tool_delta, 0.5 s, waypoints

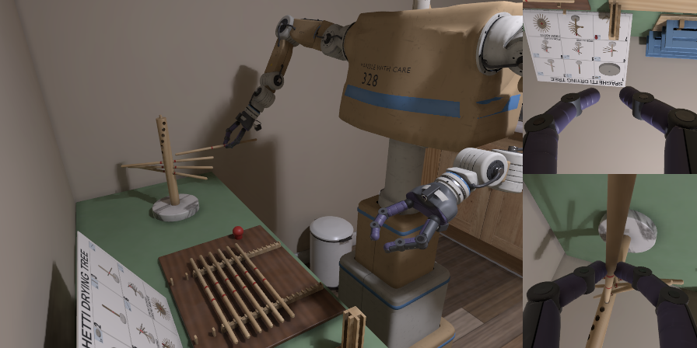R -159 420 1303, -67 74 -11, 43 26 -87, 4, tips 0 -10 145, 0 11 146. L 206 370 529, -84 44 -33, 41 11 -91, 18, tips 0 17 146, 0 -17 146. Base. Camera 654, -2 39 92, 100 5 0

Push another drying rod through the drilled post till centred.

R491501507500500499496t500510495i500484493 L500501500500499501501t500500500i500500500 B500500500
